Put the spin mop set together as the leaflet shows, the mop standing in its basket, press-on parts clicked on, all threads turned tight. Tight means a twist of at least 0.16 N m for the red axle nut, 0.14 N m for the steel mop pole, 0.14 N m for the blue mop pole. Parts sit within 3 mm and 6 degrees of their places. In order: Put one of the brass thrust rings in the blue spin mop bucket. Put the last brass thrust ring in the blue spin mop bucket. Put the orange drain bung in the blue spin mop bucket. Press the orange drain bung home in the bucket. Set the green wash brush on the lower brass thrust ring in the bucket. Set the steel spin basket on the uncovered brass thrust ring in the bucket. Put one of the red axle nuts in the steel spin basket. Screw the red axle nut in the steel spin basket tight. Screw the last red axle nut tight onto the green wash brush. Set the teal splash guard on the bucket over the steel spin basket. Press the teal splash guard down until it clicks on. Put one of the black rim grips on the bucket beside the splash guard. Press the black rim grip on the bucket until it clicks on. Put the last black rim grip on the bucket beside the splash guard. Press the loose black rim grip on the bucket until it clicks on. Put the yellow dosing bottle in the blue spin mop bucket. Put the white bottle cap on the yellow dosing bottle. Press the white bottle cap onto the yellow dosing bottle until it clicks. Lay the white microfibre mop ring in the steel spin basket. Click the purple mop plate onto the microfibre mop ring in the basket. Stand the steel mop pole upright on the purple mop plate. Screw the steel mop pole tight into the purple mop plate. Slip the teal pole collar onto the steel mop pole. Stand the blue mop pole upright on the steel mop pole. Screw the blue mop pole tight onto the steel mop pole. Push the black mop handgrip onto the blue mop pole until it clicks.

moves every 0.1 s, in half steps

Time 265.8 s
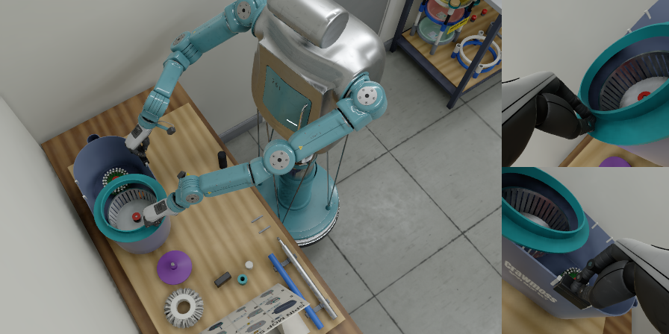C563 R396889465500600498416499446000t512547621i522544622m506544564e435852549 L412890401479598492590522537000t510458624i517450625m506456567e512832429

R494492501t503495501i497507502m500499504 Lt504498499i501500500m500500503
R498486499t503486503i497516503m500499509 Lt504495499i500501500m500500504
R498482499t502483503i497518503m500500509 Lt504493499i500503499
R498486499i498516503 Lt505490497i501507497m500500499
Rt501493501i499507501m500501503 Lt505485496i502512495m500500497
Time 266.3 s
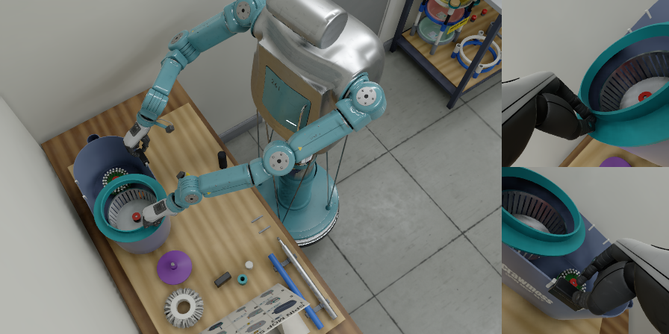C563 R396886465500600498416499446005t513532623i518562626m506543573e434851549 L412890400480598492590522537000t511458624i518450625m506456571e512832428

Rt501499501i499501500
Ri498499499m500500501 Li500512495m500500497
Lt505488496m500500497
Rt501501500i499499500 Lt505489496i499511495m500500497
Rt501501500 Lt507491497i501510496m500500497
